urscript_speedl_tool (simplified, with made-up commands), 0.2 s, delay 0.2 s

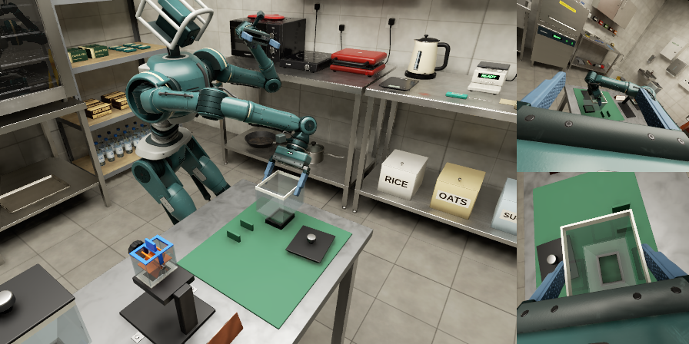R 60 597 922, -39 76 -52, -80 0 60, 110. L 17 241 1388, 39 7 -92, -87 -30 -39, 110. Base. Camera 738, -1 51 86, 100 2 0

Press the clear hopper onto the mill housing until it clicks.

right: speedl(in_tool([-0.002, 0.002, 0.008, 0.00, 0.00, 0.00]), a=5)
right: rq_move(0)
left: speedl(in_tool([0.000, 0.000, 0.000, 0.00, 0.00, 0.00]), a=5)
left: rq_move(0)
set_base([0.000, 0.000, 0.00])
